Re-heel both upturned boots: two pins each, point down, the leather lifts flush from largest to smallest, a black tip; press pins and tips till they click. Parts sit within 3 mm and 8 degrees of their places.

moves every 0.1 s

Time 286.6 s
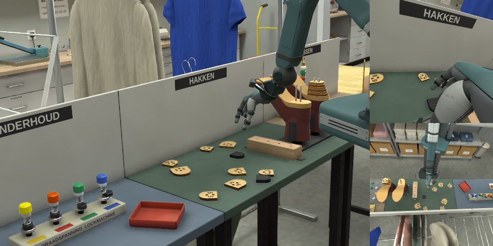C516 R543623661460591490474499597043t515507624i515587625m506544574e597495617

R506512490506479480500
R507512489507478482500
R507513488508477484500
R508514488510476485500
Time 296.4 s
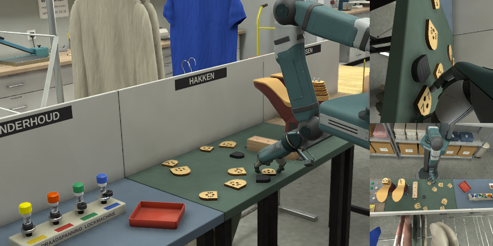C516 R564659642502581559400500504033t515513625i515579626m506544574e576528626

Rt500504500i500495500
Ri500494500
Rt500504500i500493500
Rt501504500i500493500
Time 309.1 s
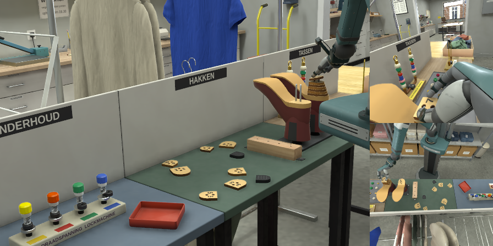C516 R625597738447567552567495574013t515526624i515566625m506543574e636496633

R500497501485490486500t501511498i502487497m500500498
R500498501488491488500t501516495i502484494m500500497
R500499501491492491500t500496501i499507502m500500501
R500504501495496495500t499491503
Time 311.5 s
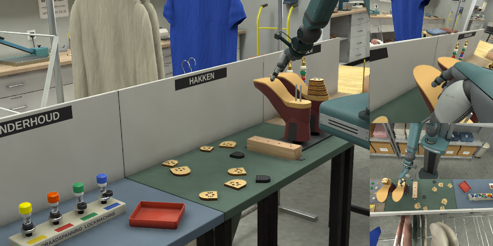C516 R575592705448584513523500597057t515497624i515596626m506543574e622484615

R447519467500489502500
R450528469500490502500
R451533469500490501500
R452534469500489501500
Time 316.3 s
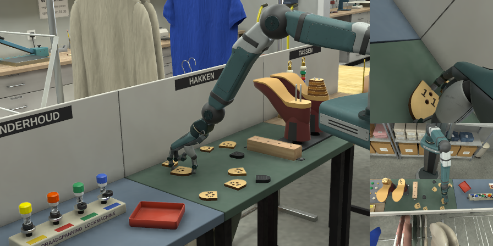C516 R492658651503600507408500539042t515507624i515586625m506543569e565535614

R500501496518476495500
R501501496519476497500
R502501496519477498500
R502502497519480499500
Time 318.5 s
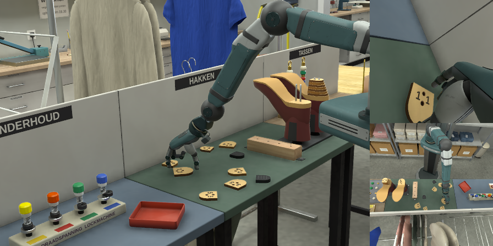C516 R492655650504599515404500528055t515499624i515595625m506543574e565532613

R500499503484523507500
R500500503485523508500
R501500502486523509500
R502500502487523510500
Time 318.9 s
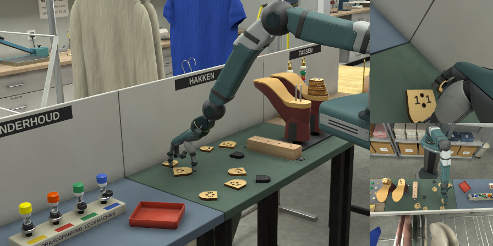C516 R492655650494600492420500560055t515499624i515595625m506543574e566532614

R502500502487522511500
R502501502488521513500
R502501502489521515500
R503501501489520516500
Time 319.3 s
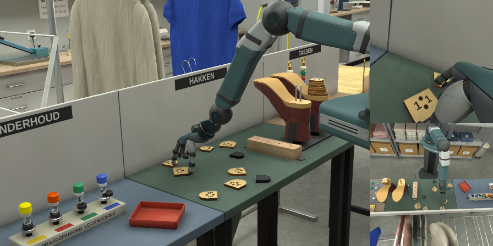C516 R492655651470593480444500583055t515499624i515595625m506543574e567533616

R503502500490519518500
R503502500491517520500
R503503500491516521500
R502503500492514522500
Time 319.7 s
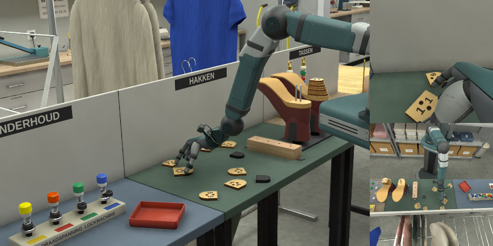C516 R492655651440577479468500595055t515499624i515595625m506543574e566537617

R502503499493511522500
R502502499495509520500
R502502499497506516500
R501501500498503511500
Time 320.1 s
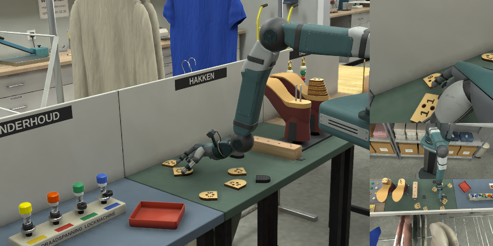C516 R492656651418555484481500598055t515499624i515595625m506543574e565545618

R500501500499502506500
hold
hold
hold
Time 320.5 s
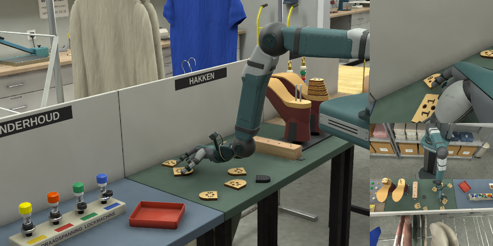C516 R491656651415550485482500598055t515499624i515595625m506543574e565548618

R500504501t500506500i500494500
R500509502
R500510502i500494500
R501508501t500505500i500494500
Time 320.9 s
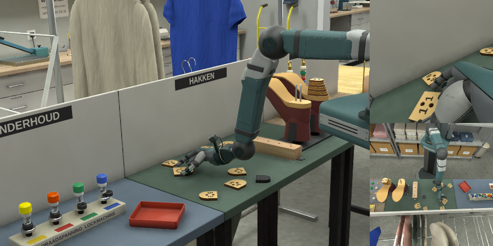C516 R491659651415550485482500598047t515504624i515589625m506543574e564550618

Rt500505500i500494500
Rt500505500i500494500
R500501500t500505500i500494500
Rt500501500i500498500
Rt500504500i500495500m500500498
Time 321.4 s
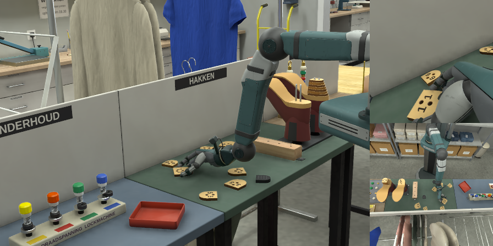C516 R491659651415550485482500598040t515508624i515583625m506543574e564551618

Rm500500497
Rt500505500m500500497
Rm500500497
hold
Rm500500497
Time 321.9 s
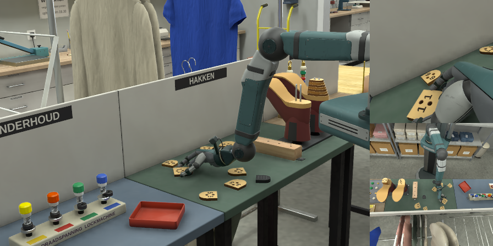C516 R491660651415550485482500598040t516508624i515583625m506543570e564551618

hold
R500500500
hold
R500499500
R500497500
R500488501
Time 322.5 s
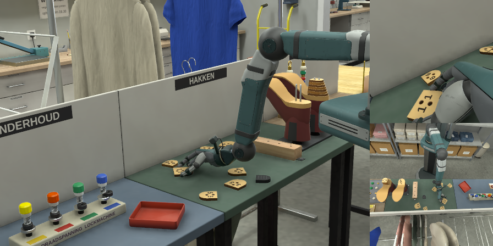C516 R492659651415550485482500598040t515508624i515583625m506543568e564551618

R503479502500501501500
R515470508500503501500
R528466515500505500500
R539466520500507500500
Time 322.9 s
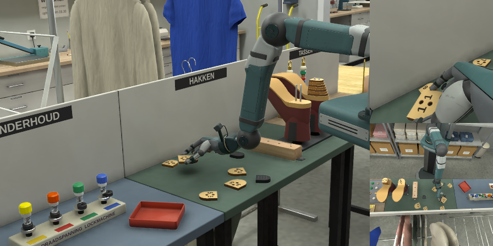C516 R498647655414550488487500599040t515508624i515583625m506543568e568539620

R544469523500508500500
R546471524500509500500
R547472525500509500500
R548472525500510500500
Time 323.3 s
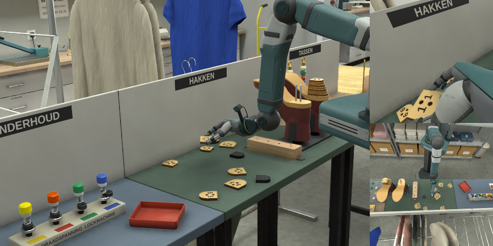C516 R518634665413550500499500600040t515508624i515583625m506543567e578524626

R548472525500510500500
R548471526500511500500
R547471526500511500500
R547471526500511500500
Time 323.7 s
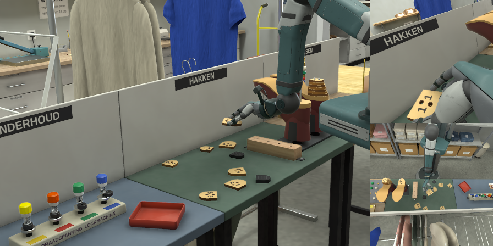C516 R538622676414550513515500599040t515508624i515583625m506543567e590511629

R548471525500511500500
R548472525500511500500
R548472526500511500500t499505500i501495500m500501500
R548471526500512500500
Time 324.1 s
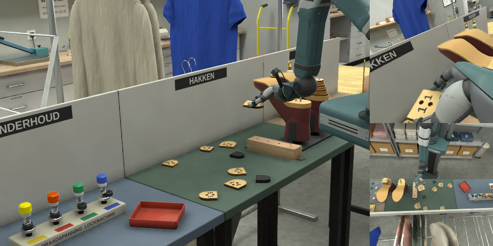C516 R559609687418550527531500595040t515508624i515583625m506543567e605500629

R548471526500512500500
R548472526500511500500
R549474526500512500500
R551479527500512500500
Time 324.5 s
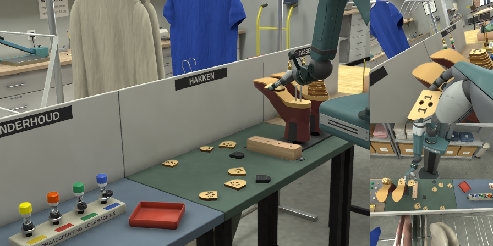C516 R579597698423550540547501588040t514508624i515583625m506544567e618490624

R551485528501512500500
R549492527501511500500
R543498523500510499500
R528507514500506499500
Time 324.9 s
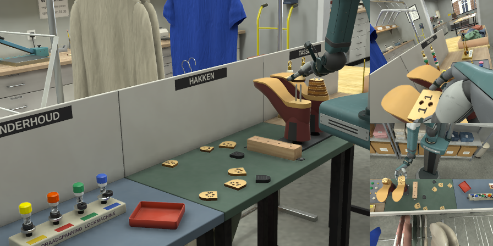C516 R597593708430550551559500581040t514508624i515583625m506544567e627489624

R513512507500503500500t502505500
R505510502
hold
hold
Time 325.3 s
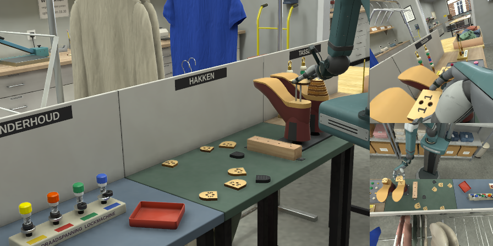C516 R603597711432550554562500578040t515508624i515583625m506544567e628491628

R500500500
hold
R500501500499500499500
R500500500498500499500
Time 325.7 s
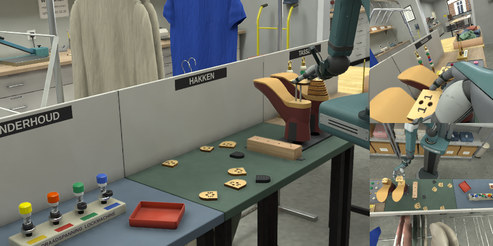C516 R603597711432551554562500578040t515508624i515583625m506544567e628491628

R500501501496500499500
R500502501494500498500
R500503500
R500505500498500499500
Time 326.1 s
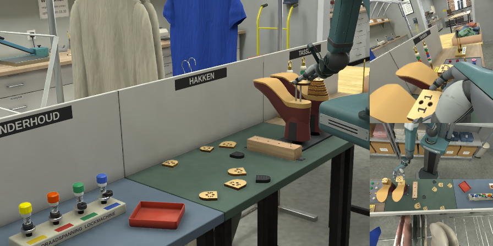C516 R603598711433555550562504578040t515508624i515583625m506544567e628490626

R500507500
R500506500
R500504500
R500502500
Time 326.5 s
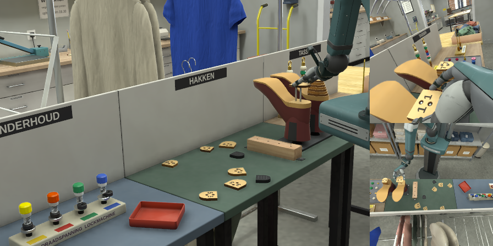C516 R603601711433556550562505578040t516508624i516583625m506544567e628491628

hold
hold
Rt500503500i500498500
R500498500t500499500i500499500
R500493500t500498500i500502500
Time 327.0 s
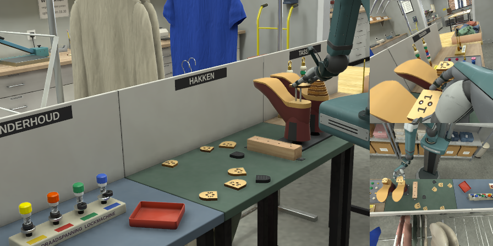C516 R603601711433556550562505578040t516508624i515583625m506544567e628491628

R500489500t500496500i500504500
R500491500t500498500
Ri500503500m500500503
Rm500499505
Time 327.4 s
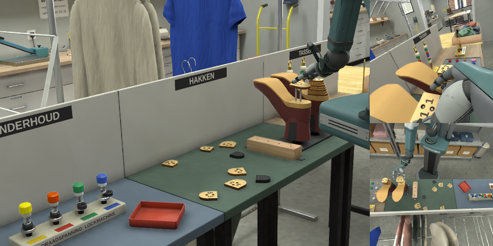C516 R603597711433556550562505578045t516505624i515587625m506544568e628489625

Ri500501500m500499505
Rt500506500i500494500m500500504
R500500500498499498500t500512500i500488500
R499500501497498495500t500512500i500488500
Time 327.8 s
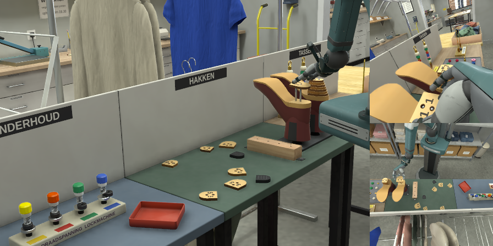C516 R603598711434557549562505579038t515510624i515582625m506544574e628489625

R499498501495495491500t500511500i500494500
R499498502493492487500t500503500i500495500
R498498502492490484500t500501500
R498498502492489483500t500502500
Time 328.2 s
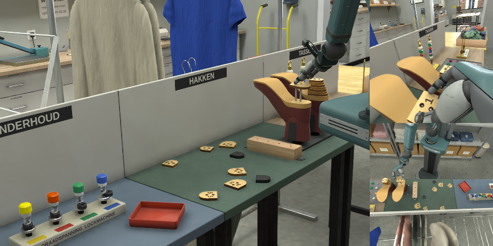C516 R603598711441572536554502584026t515518624i515575626m506544574e629486621

R498498501494490486500t500505499i500494499
R498499501496492490500t501513498i502486497m500500497
Rt501518496i502480495
R499501500t501512497i502484496m500500497
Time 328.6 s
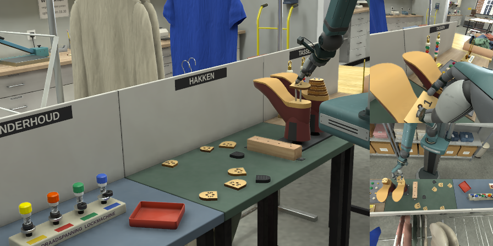C516 R602597712450583525544500590012t516529623i516569625m506544572e629485620

R499507498500500500500t499492502i499503501m500500502
R499514497i499506501m500500502
R499519498i499506501
R499520499t499493501m500500502
